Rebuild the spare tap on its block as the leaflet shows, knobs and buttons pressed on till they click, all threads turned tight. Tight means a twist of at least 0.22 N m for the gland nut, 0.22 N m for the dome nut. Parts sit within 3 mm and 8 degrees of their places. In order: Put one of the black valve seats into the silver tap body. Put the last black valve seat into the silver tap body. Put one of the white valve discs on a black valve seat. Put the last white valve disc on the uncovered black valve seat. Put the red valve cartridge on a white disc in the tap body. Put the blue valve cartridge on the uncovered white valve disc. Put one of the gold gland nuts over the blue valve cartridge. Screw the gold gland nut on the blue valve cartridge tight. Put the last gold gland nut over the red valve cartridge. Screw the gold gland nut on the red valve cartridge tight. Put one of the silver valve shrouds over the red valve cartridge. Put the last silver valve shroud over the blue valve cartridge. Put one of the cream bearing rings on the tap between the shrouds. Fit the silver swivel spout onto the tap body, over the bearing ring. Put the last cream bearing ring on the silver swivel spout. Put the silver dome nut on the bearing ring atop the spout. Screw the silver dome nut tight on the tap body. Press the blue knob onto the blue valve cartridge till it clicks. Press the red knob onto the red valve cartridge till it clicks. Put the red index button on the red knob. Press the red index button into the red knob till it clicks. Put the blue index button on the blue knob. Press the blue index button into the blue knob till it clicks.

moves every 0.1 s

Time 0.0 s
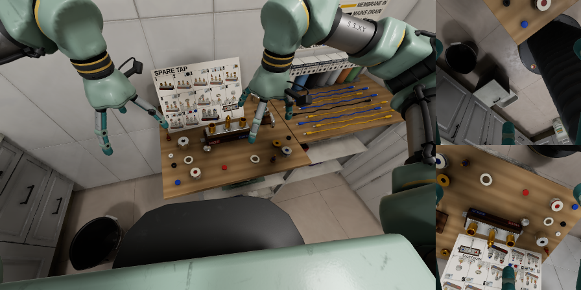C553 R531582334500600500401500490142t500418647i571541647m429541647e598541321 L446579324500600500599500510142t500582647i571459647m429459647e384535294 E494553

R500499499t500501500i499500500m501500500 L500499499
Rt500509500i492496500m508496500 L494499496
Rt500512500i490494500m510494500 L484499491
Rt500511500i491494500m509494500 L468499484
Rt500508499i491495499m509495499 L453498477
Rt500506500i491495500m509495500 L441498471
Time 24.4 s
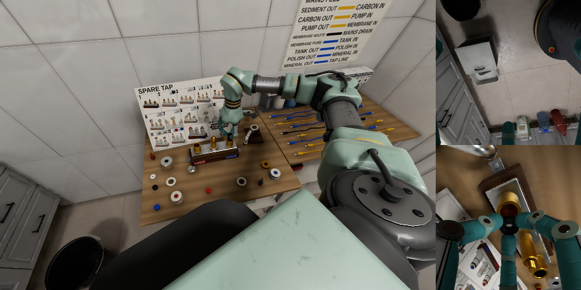C550 R515631374500600498434499425017t500484646i515509646m485509645e580564347 L378580249500600500585500552142t500582647i571459647m429459647e366542182 E468550

R503515498
R502514499
R501512499
Ri494496497m504499500
hold
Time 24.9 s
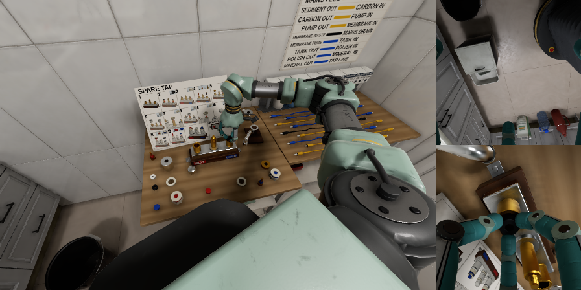C550 R516636374500600498434499425018t500484646i515509646m485509646e580567346 L378580249500600500585500552142t500582647i571459647m429459647e365542182 E468550

hold
Rm505497498
hold
hold
Rt500502500i497498499m502499499
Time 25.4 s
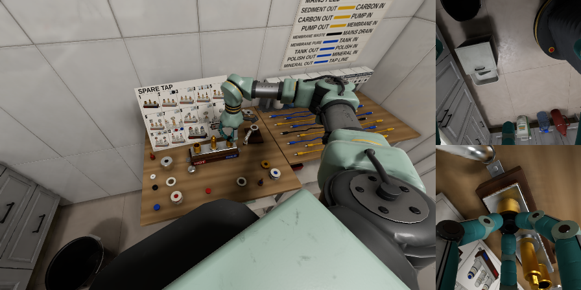C550 R516636374500600499434499425017t500484646i515509646m485509647e580567346 L378580249500600500585500552142t500582647i571459647m429459647e365542183 E468550

Rt500501500i499500500m500501500
Rt500499500i501501500m499501500
Rt500497499i502501499m497502500
Rt500496499i503502499m496502500
Rt500496500i504502500m496502500
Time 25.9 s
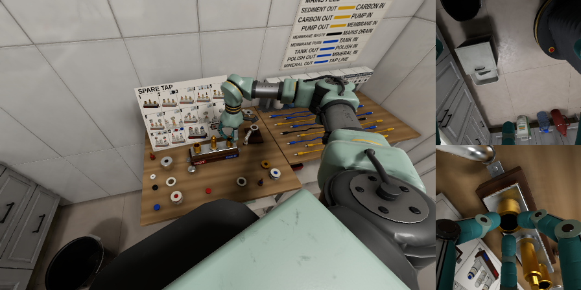C550 R516636374500600498434499425024t500481646i517510646m482511647e580567346 L378580249500600500585500552142t500582647i571459647m429459647e365542182 E468550

Rt500496500
hold
Rt500498500
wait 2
R500488499
R498477498t500498501i501501500m499500500
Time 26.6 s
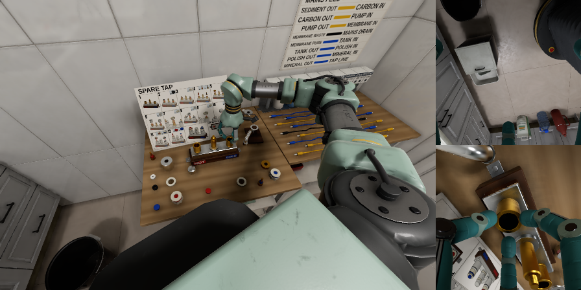C550 R515635374500600498434499425030t500477646i520512646m480512647e580567346 L378580249500600500585500552142t500582647i571459647m429459647e365542182 E468550

R490463493
R478457486
R462463476i501500500
R449474469
R441489464
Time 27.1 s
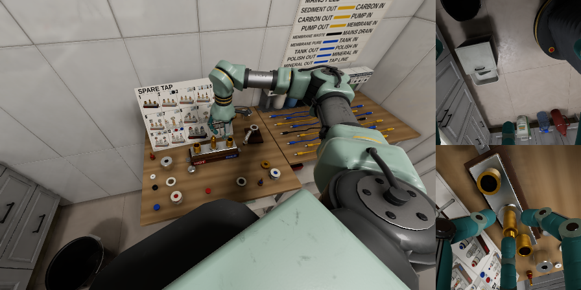C550 R504622368500600499434499425033t500476647i521512646m479512647e574562349 L378580249500600500585500552142t500582647i571459647m429459647e365542183 E468550

R437501462
R437510461501500500500
R437516461
R438520461
R439522461
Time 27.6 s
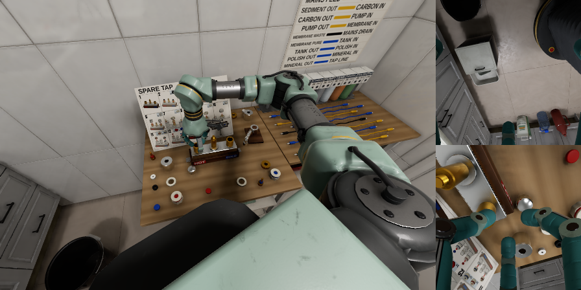C550 R480627353500600499434500425033t500476647i521512647m479512647e553567353 L378580249500600500585500552142t500582647i571459647m429459647e366542182 E468550

R439524462
R439525462
R439527463
R440527463
R441528463
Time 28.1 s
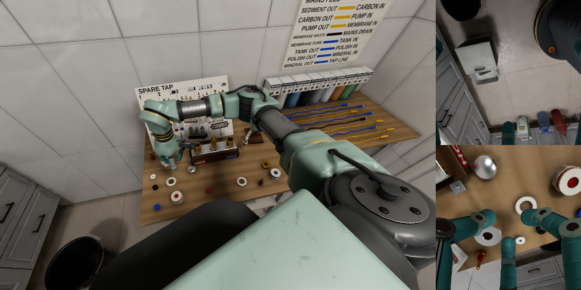C550 R456637339500600499434500425033t500476647i521512647m479512647e529575350 L378580249500600500585500552142t500582647i571459647m429459647e366542182 E468550

R444527464501500500500
R449527468
R456525472
R467523479
R477519484
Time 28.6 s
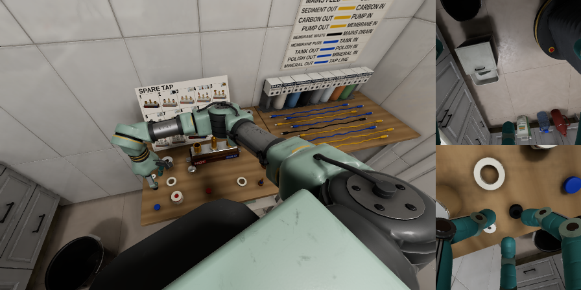C550 R438648329501600500434501425033t500476647i521512647m479512647e509582341 L378580249500600500585500552142t500582647i571459647m429459647e366541183 E468550

R487512491
R494506495
hold
hold
hold
R501506499
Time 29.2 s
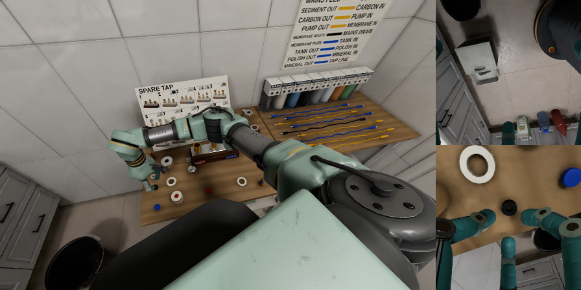C550 R436650327500600500434500425033t500476647i521512647m479512647e505584338 L378580249500600500585500552142t500582647i571459647m429459647e366541183 E468550

R502514498
R502521498
R502523498
R502521498
R502517499
